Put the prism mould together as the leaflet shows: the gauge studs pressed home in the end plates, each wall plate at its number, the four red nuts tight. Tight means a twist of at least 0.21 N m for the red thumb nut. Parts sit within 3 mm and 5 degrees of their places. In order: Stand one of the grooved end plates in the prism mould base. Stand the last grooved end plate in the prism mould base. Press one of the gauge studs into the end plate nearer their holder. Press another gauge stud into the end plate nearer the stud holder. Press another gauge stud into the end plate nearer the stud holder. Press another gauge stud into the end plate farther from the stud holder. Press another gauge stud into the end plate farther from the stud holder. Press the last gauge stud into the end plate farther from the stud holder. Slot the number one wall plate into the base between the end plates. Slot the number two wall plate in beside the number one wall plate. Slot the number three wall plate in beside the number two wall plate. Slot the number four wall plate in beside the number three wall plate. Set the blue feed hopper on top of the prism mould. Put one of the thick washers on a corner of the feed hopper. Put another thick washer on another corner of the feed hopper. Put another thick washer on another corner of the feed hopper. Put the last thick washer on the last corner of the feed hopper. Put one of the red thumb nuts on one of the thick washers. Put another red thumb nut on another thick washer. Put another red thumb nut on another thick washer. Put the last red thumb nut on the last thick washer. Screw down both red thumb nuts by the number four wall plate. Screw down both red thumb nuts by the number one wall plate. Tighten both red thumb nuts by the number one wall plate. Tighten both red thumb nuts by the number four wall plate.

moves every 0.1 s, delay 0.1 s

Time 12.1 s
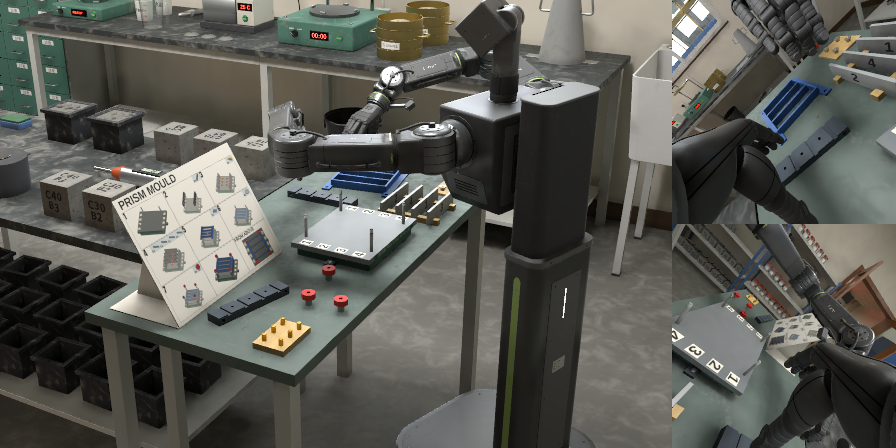C524 R518713845485598487446481418080t513490603i518589604m503590605r489590602l476588586e608661880 L479723839500600500451500413081t513510603i518411604m503410605r489410602l476412586e474677746

R528531519512494487500e503514503
R518519512508497491500
hold
R504503501502499498500
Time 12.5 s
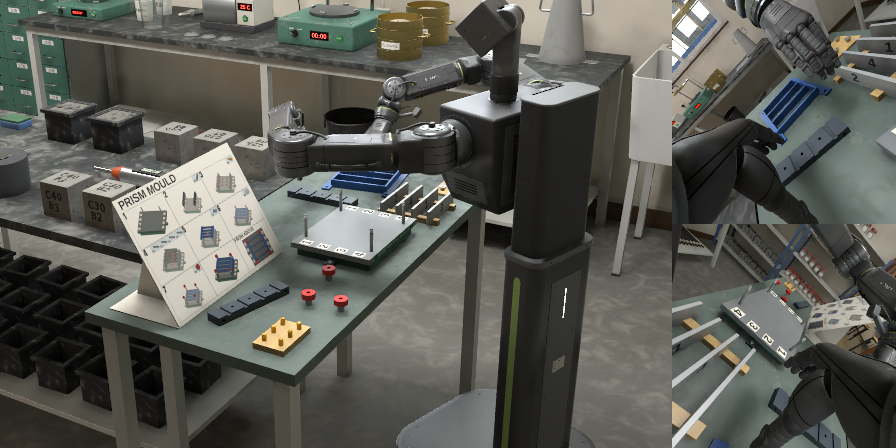C524 R527723852499600499451499413080t513490603i518589604m503590605r489590602l476588586e609664881 L479723839500600500451500413081t513510603i518411604m503410605r489410602l476412586e474677746

hold
hold
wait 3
R502499499
hold
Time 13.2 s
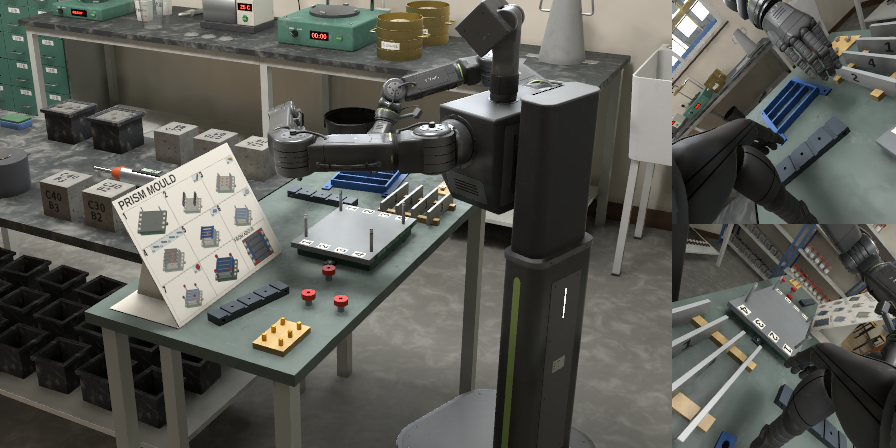C524 R528723852500600500451500413080t513490603i518589604m503590605r489590602l476588586e609664881 L479723839500600500451500413081t513510603i518411604m503410605r489410602l476412586e474677746

hold
R502499500
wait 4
Li501500500r500511501l500503502
Li502500500m501500500r500533495l501520506
